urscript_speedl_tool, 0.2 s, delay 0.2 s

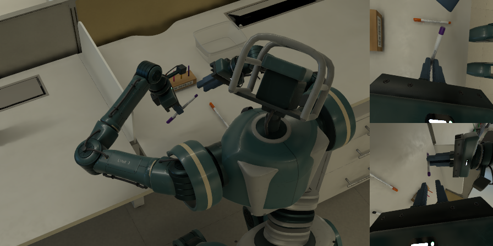R 65 1281 1268, -74 67 9, -67 -71 -22, 22. L -15 1354 1235, 42 90 12, 30 -1 -95, 8. Base. Camera 1466, 0 76 66, 100 0 0

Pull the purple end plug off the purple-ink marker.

speedl(in_tool([0.035, -0.003, 0.044, -0.03, -0.04, 0.03]), a=5) # right
rq_move(205) # right
speedl(in_tool([0.000, 0.000, 0.000, 0.00, 0.00, 0.00]), a=5) # left
rq_move(254) # left
set_base([0.000, 0.000, 0.00])
